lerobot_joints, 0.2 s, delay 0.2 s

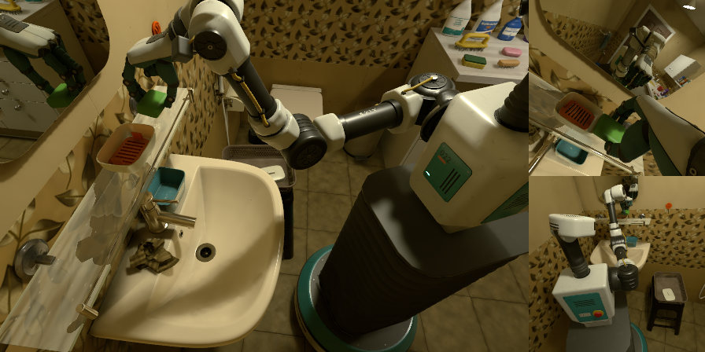R joints 83 -5 75 -23 -107 12, 646 -245 1236, 18 -8 -98, 89 -40 20, 37, tips 15 19 124, 24 72 125, 6 71 125, -10 43 56, -22 42 51. Torso joints 290. Base. Camera 569 258 1566, -19 -61 -77, -96 26 3
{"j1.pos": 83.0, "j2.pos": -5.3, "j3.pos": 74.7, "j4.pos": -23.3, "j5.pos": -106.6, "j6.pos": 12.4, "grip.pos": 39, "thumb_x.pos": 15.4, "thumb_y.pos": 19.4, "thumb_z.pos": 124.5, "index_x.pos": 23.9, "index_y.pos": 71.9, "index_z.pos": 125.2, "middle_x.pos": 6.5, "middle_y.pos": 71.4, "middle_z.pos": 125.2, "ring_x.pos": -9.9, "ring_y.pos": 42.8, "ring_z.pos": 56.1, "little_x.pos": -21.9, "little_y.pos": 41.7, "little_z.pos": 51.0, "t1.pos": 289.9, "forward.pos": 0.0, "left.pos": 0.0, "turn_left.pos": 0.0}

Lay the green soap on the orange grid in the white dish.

{"j1.pos": 83.6, "j2.pos": -6.2, "j3.pos": 71.5, "j4.pos": -23.5, "j5.pos": -104.3, "j6.pos": 13.6, "grip.pos": 23, "thumb_x.pos": 16.6, "thumb_y.pos": 34.3, "thumb_z.pos": 122.0, "index_x.pos": 22.5, "index_y.pos": 64.5, "index_z.pos": 124.2, "middle_x.pos": 6.2, "middle_y.pos": 63.9, "middle_z.pos": 123.1, "ring_x.pos": -10.0, "ring_y.pos": 43.0, "ring_z.pos": 56.1, "little_x.pos": -21.6, "little_y.pos": 41.7, "little_z.pos": 50.9, "t1.pos": 289.9, "forward.pos": 0.1, "left.pos": 0.0, "turn_left.pos": 0.0}
